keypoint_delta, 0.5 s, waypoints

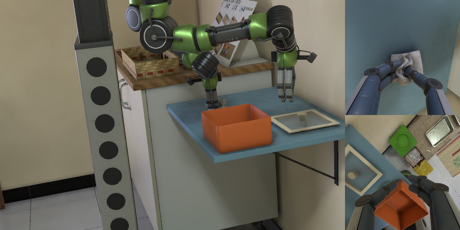R 301 445 1529, 0 100 0, -42 0 -91, 24, tips 0 -21 145, 12 20 146, -12 20 146. L 99 567 1939, 8 93 36, 12 -37 92, 1, tips 0 10 145, 12 -8 146, -12 -8 146. Base. Camera 611, -3 30 95, 99 10 0

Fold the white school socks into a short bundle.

R500500500502500504498500496t500500500i500501500m500500500 L498496481498507497491514446t500513500i500487501m500487500 B500500500
